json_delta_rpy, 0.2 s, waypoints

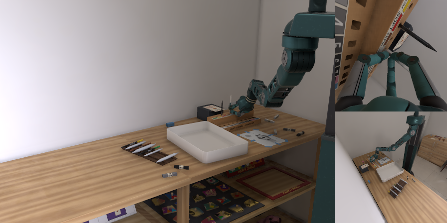R 568 -464 98, 84 -29 -46, 44 -14 89, 4, tips 0 -15 152, 7 4 152, -6 4 152. Base. Camera -366 1491 747, 55 -78 -30, -81 -58 0

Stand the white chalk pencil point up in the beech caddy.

{"arm": {"position": {"x": 0.0, "y": -0.1, "z": -1.2}, "rotation": {"roll": 0.0, "pitch": 0.1, "yaw": 0.0}, "thumb": {"thumb_x": 0.0, "thumb_y": 0.1, "thumb_z": 0.0}, "index": {"index_x": -12.6, "index_y": -7.5, "index_z": -8.1}, "middle": {"middle_x": 12.9, "middle_y": -6.9, "middle_z": -8.1}}, "base": {"forward": -0.2, "left": 0.0, "turn_left": 0.0}}
